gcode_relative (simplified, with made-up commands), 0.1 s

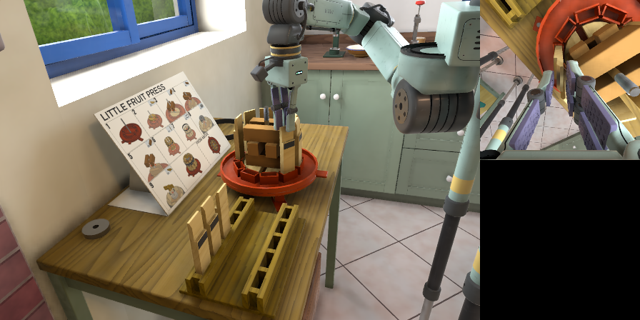R 512 0 969, 0 0 -100, 81 -59 0, 15. Base. Camera 329 721 1259, 35 -82 -46, -93 -36 -7

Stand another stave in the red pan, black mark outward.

G91 G1 X4.7 Y12.5 Z13.3 A0.0 B0.0 C2.0 S15.4
